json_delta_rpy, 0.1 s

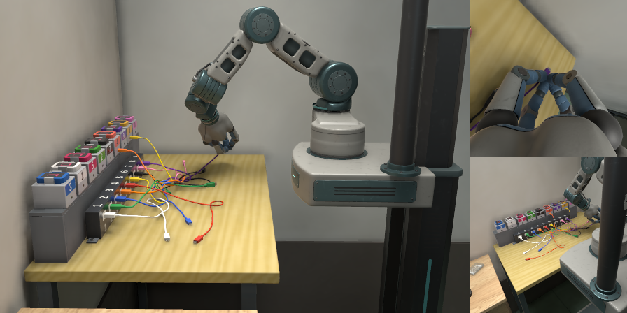R 373 -319 72, -24 -66 -71, -97 20 14, 9, tips 0 -17 157, 8 0 157, 0 11 158, -8 0 157. Base. Camera 267 1257 479, 5 -96 -27, -100 -5 0

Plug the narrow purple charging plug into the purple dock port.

{"arm": {"position": {"x": 3.1, "y": 0.3, "z": 8.4}, "rotation": {"roll": 0.0, "pitch": -0.1, "yaw": 3.3}, "grip": 0.00}}
